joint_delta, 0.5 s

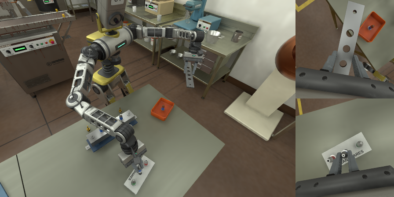R joints 61 57 -52 62 -118 70 20, 582 -519 68, 41 -15 -90, -34 -94 1, 17. L joints 94 24 -75 65 -85 90 -25, 575 98 224, 12 -29 -95, -93 -38 0, 43. Torso joints 410. Base. Camera 692 -684 741, -32 61 -73, 86 50 4

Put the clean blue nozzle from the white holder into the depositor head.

R419697527823561538652493 L501501500501500500501491 B500500500
